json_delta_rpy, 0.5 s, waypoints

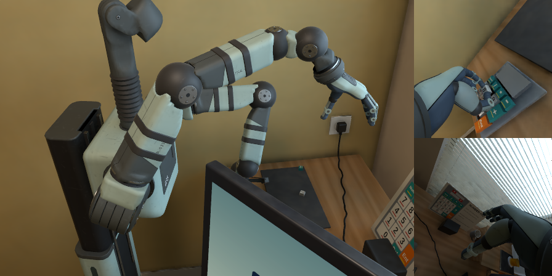R 562 15 565, 0 0 -100, 100 0 0, 81, tips 13 -10 103, 18 89 104, 3 90 105, -11 90 102. L 286 323 37, 2 -1 -100, 27 -96 1, 6, tips 14 -25 91, 15 -51 92, 6 -37 53, -8 -36 47. Base. Camera 402 -822 1065, -16 81 -56, 99 16 -6

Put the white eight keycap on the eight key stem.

{"right": {"position": {"x": 0.2, "y": 0.0, "z": -0.1}}, "left": {"position": {"x": -0.2, "y": -0.1, "z": -9.7}, "rotation": {"roll": 0.0, "pitch": 0.0, "yaw": 0.6}, "grip": 0.00, "thumb": {"thumb_x": 0.0, "thumb_y": -3.0, "thumb_z": -1.0}, "index": {"index_x": 0.0, "index_y": 3.0, "index_z": -1.0}, "middle": {"middle_x": 0.0, "middle_y": -0.1, "middle_z": 0.0}, "ring": {"ring_x": 0.0, "ring_y": -1.0, "ring_z": 0.0}}}
